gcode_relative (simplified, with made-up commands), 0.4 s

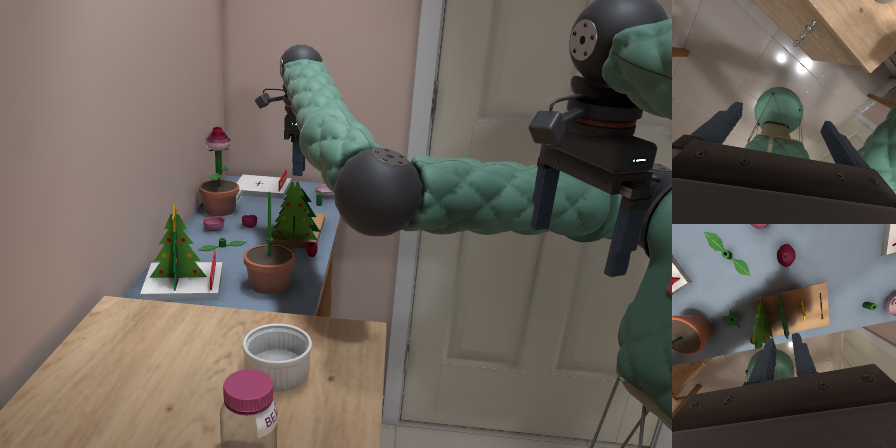R 568 -668 159, 0 0 -100, -44 -90 -1, 24. L 480 54 301, 0 0 -100, 0 -100 0, 110. Base. Camera 948 536 568, -34 -86 -39, -94 35 5

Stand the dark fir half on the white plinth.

T1 G91 G1 X0.4 Y-0.8 Z-16.5 A-0.2 B0.0 C-0.1 S23.8
T2 G91 G1 X-0.1 Y0.1 Z0.0
